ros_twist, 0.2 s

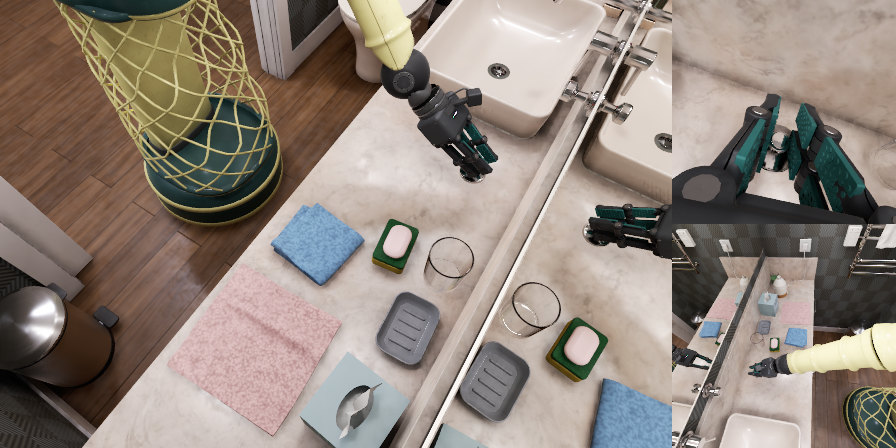R 1020 -105 106, 78 6 -62, 8 -100 0, 19. Camera 1074 -704 829, -26 40 -88, 84 55 0

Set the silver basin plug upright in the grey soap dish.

twist: {linear: {x: -0.062, y: -0.190, z: 0.102}, angular: {x: -0.01, y: -0.01, z: -0.12}}
gripper: {position: 0.000}
